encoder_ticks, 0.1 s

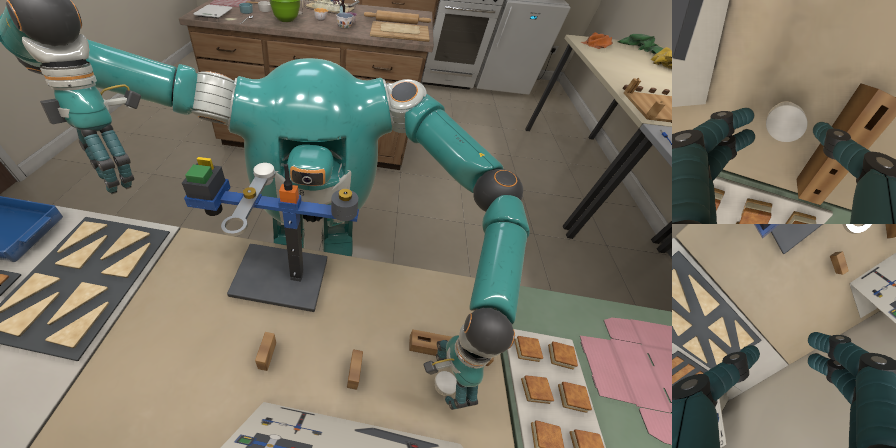R joints 135 103 -90 116 117 -101 -3, 337 -350 429, 21 0 -98, 69 71 15, 46, tips 0 -32 146, 12 31 146, -12 31 147. L joints 80 47 -75 58 89 -80 34, 586 276 70, 0 1 -100, -99 -12 0, 56, tips 0 37 145, 12 -36 147, -12 -36 147. Torso joints 486. Base. Camera 812 -10 805, -68 8 -73, 7 100 4
3579,3215,1024,3365,3376,895,2016,46,0,-32,146,12,31,146,-12,31,147,2960,2584,1193,2707,3066,1137,2434,56,0,37,145,12,-36,147,-12,-36,147,486,0,0,2048

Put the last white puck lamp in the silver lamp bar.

3579,3215,1024,3365,3376,895,2017,46,0,-33,146,12,30,146,-12,31,147,2951,2589,1193,2717,3063,1144,2436,56,0,37,145,12,-36,147,-12,-36,146,486,0,0,2048
